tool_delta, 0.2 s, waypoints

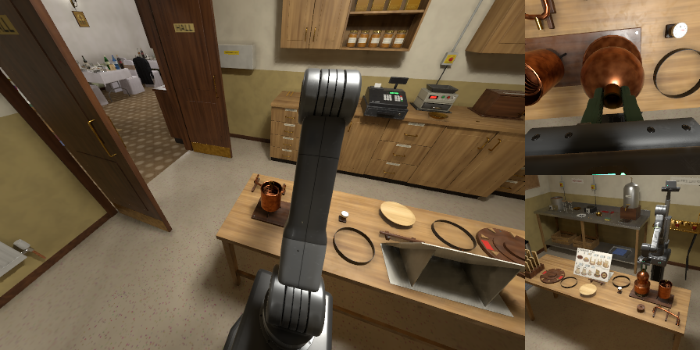R 246 562 609, 0 100 0, 95 0 -32, 25. Base. Camera 841, 0 64 77, 100 0 0

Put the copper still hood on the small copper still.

R500499510500500500475 B500500500
